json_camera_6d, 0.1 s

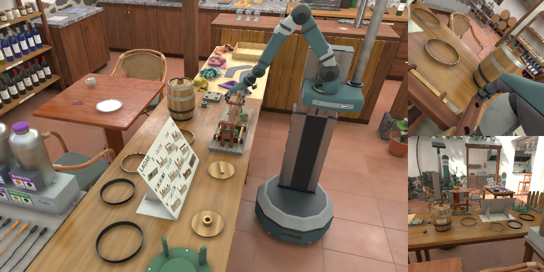R 190 -205 1805, -2 82 57, -97 -15 18, 84, tips 15 -2 125, 20 98 127, 5 96 126. Base. Camera 1049, 0 -82 -57
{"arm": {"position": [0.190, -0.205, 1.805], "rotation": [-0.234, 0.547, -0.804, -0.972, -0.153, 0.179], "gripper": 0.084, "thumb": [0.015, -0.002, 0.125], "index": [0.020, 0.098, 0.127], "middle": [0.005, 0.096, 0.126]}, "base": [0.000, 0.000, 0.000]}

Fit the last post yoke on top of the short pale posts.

{"arm": {"position": [0.191, -0.204, 1.806], "rotation": [-0.225, 0.555, -0.801, -0.974, -0.150, 0.170], "gripper": 0.069, "thumb": [0.014, 0.016, 0.126], "index": [0.020, 0.092, 0.128], "middle": [0.005, 0.086, 0.126]}, "base": [0.000, 0.000, 0.000]}
